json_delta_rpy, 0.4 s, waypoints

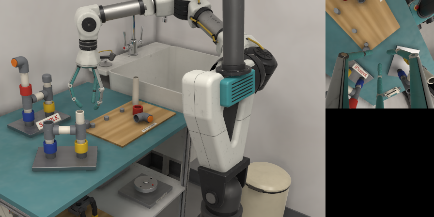R 569 7 136, -1 1 -100, -46 89 1, 50, tips 0 -31 199, 27 16 199, -27 16 200. Base. Camera -471 880 759, 57 -70 -43, -76 -65 5

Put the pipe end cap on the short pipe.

{"arm": {"position": {"x": 62.6, "y": -28.6, "z": -72.9}, "rotation": {"roll": -0.9, "pitch": -0.2, "yaw": 1.6}, "thumb": {"thumb_x": 0.0, "thumb_y": 0.1, "thumb_z": 0.0}, "index": {"index_x": 0.1, "index_y": 0.0, "index_z": -0.1}, "middle": {"middle_x": -0.3, "middle_y": 0.2, "middle_z": 0.1}}, "base": {"forward": 0.0, "left": -0.1, "turn_left": 0.0}}
